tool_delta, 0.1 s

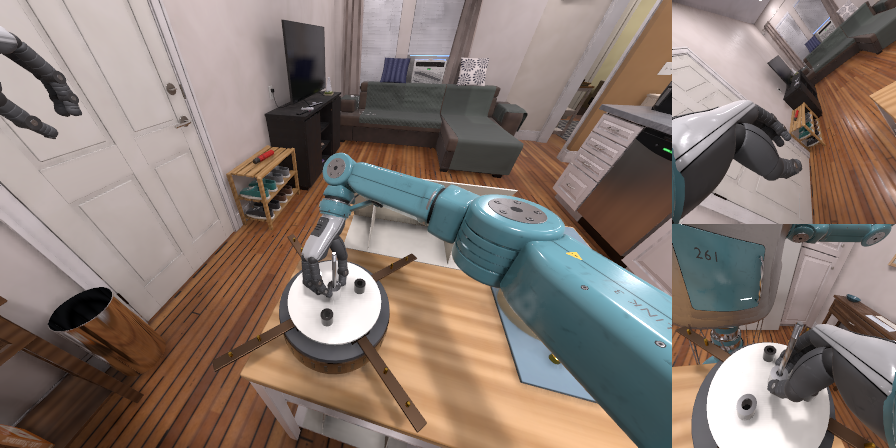R -4 374 269, 27 90 -34, -78 -1 -62, 22, tips 15 28 124, 21 65 125, 4 65 126. L -387 79 334, -1 94 34, 5 34 -94, 33, tips 15 -23 124, 21 -71 125, 4 -71 125. Base. Head 0 39. Camera 543, 0 63 78, 100 0 0

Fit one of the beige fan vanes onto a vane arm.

R500500500491500519483t501516496i499491497m501496498 L500500500500500500499t500501500i500500500m500500500 E500500
